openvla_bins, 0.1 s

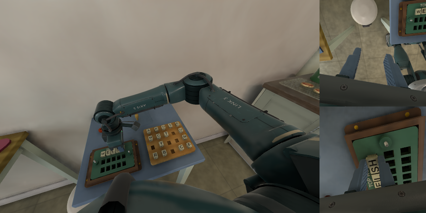R -170 177 476, 1 76 65, 30 62 -73, 21. L -411 87 230, -1 76 65, 100 3 -2, 44. Base. Camera 500, 0 -76 -65

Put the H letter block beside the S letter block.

128 130 130 128 128 128 35 128 128 128 128 128 128 101 128 128 128
